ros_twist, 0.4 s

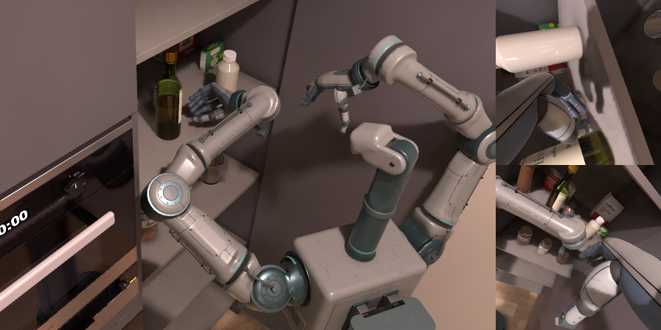R 299 0 200, 0 0 -100, 94 33 0, 93, tips 15 -10 122, 21 103 119, 4 105 123, -13 105 119, -28 101 98. L 568 199 36, 26 79 -55, -95 31 1, 13, tips 15 -31 122, 21 -60 122, 4 -57 123, -12 -57 120, -28 -61 108. Camera -465 602 885, 64 -36 -67, -39 -91 12

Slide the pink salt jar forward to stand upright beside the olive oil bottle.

right_twist: {linear: {x: 0.000, y: 0.000, z: 0.000}, angular: {x: 0.00, y: 0.00, z: 0.00}}
right_gripper: {position: 0.093}
right_thumb: {thumb_x: 0.000, thumb_y: 0.000, thumb_z: 0.000}
right_index: {index_x: 0.000, index_y: 0.000, index_z: 0.000}
right_middle: {middle_x: 0.000, middle_y: 0.000, middle_z: 0.000}
right_ring: {ring_x: 0.000, ring_y: 0.000, ring_z: 0.000}
right_little: {little_x: 0.000, little_y: 0.000, little_z: 0.000}
left_twist: {linear: {x: 0.000, y: 0.000, z: 0.000}, angular: {x: 0.00, y: 0.00, z: 0.00}}
left_gripper: {position: 0.004}
left_thumb: {thumb_x: 0.000, thumb_y: -0.014, thumb_z: 0.000}
left_index: {index_x: 0.000, index_y: -0.008, index_z: 0.003}
left_middle: {middle_x: 0.000, middle_y: 0.008, middle_z: 0.000}
left_ring: {ring_x: 0.000, ring_y: 0.007, ring_z: 0.000}
left_little: {little_x: 0.000, little_y: 0.013, little_z: -0.003}
